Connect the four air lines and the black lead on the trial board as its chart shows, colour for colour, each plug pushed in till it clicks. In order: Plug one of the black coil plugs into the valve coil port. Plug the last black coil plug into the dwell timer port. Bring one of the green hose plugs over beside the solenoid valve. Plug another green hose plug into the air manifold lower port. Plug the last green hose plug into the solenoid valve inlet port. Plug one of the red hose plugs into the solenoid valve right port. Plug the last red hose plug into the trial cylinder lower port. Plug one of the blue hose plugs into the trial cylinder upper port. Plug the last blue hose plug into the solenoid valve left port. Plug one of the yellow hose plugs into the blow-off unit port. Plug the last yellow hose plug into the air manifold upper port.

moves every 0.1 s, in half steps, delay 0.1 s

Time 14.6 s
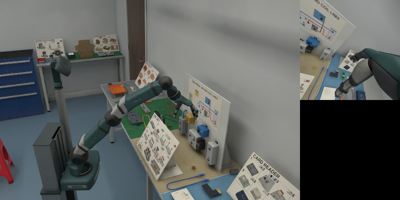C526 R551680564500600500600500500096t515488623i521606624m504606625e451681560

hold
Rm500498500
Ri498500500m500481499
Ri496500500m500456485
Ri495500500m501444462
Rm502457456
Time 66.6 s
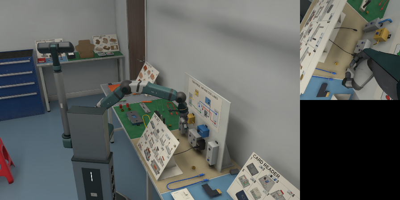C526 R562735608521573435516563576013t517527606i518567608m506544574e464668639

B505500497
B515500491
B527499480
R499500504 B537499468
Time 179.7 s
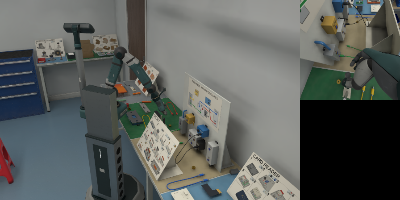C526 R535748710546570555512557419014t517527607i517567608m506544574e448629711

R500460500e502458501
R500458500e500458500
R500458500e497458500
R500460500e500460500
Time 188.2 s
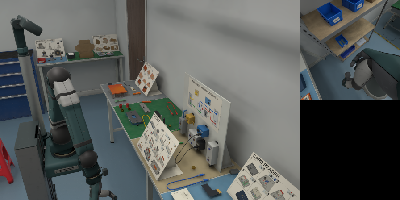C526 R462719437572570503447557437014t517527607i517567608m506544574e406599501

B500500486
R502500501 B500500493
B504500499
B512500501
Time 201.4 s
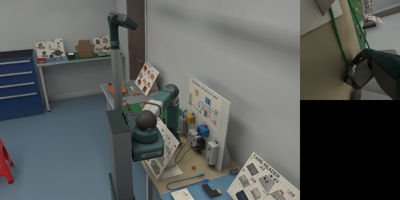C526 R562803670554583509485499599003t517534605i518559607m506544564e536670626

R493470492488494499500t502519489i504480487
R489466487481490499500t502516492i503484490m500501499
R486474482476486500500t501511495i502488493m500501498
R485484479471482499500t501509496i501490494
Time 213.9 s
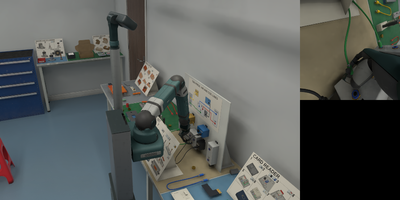C526 R577791650554581475462549578001t522536605i519559608m506546563e544651616

R511498505
R506498502
R504500498
R504500498
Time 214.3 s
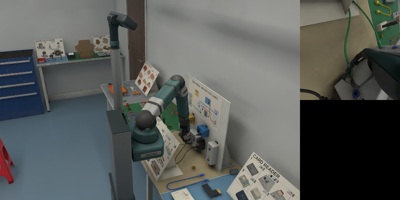C526 R577791650554581476462549578001t521536605i519559608m506546563e544651616

R504500501500500500500
hold
hold
R508498503
R514496505500502500500
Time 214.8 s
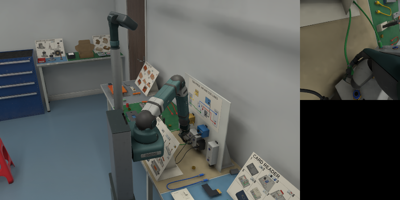C526 R577791650554581476462549578001t521536605i519559608m506546563e544651616

R517496507
R520494510
R523494512503502500500
R522494514
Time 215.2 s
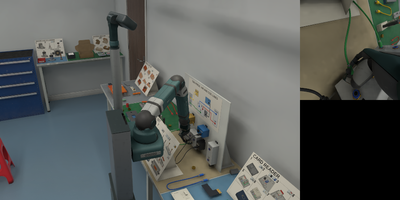C526 R578791650554580475462550578001t521537605i519559608m506546563e544651616

R519492511503502500500
hold
R519492511
R519490511
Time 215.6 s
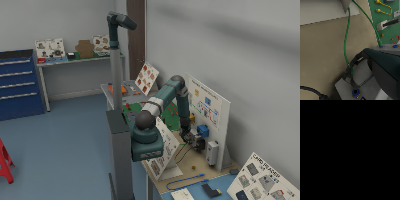C526 R578791650554580475462550578001t522537605i519560608m506546563e545651616

R517490515
R515490516
R516492519
R517494517
R515496516
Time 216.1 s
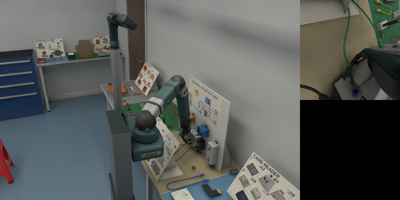C526 R578791650554581475462550578001t522537605i519560608m506546563e545651616

R517498515
R518498513
R517496510
hold
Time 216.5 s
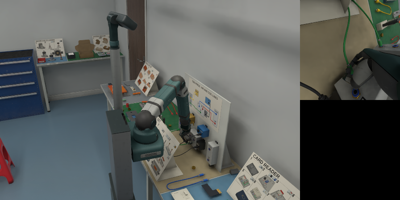C526 R578791650554581475462549578001t522537605i519560608m506546563e545651616

R516494512
R514494508
R509496504
R504498501
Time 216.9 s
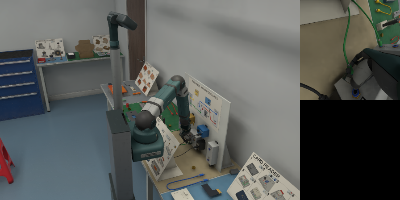C526 R578791650554580475462549578001t522537605i519560608m506546563e544651616

R500500497
hold
R501500498
hold
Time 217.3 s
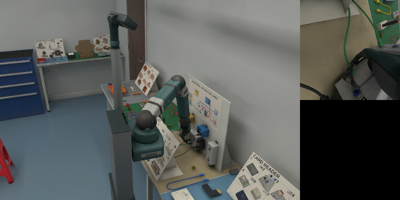C526 R578791650554581476462549579000t520537605i518560608m506546563e544651616

hold
hold
hold
Rt500510495i502488494
Rt501500500i500499500
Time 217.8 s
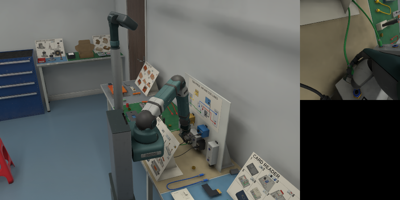C526 R578791650554581476463549579001t520537605i518560608m506546563e544651616

Rt500498500i500502500
R497496500t500496502i500503500
R480478503t499492502i500506499m500499503
R461456506500500503500t497491502i499505499m500498507
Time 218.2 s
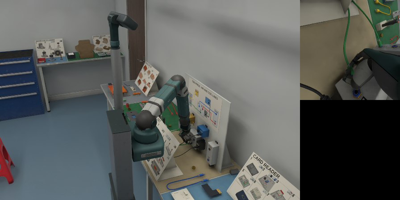C526 R576789650554581476462548579007t520533606i518564608m506545563e543649616

R456430500502504504500t497494501m500498507
R461410489501508506500t498498500i499500500m500499507
R472400477498510506500t499500499i500499500m500500505
R482400467498510506500
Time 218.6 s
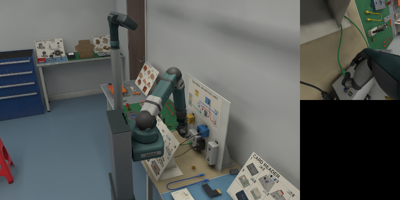C526 R568771648550583474464547581013t518527607i517567608m506543572e536632610

R483402458498512506500m500500502
R484406451498514506500
R495412439496516505500
R509424427498516503500
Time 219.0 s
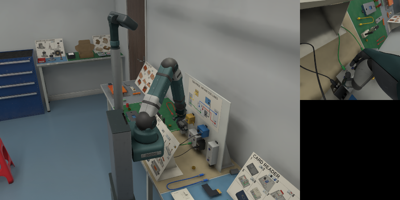C526 R564751638544584469471546584013t517528606i517567608m506543574e528615596

R527440418499518502500
R545456411497520500500
R556470407497520500500
R560478405497520498500
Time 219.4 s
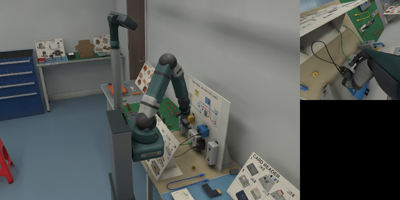C526 R571741620540584462483547586013t517528606i517567608m506543574e527607582

R559484402498520496500
R559488399498520496500
R557494395498520496500
R553496393498520496500
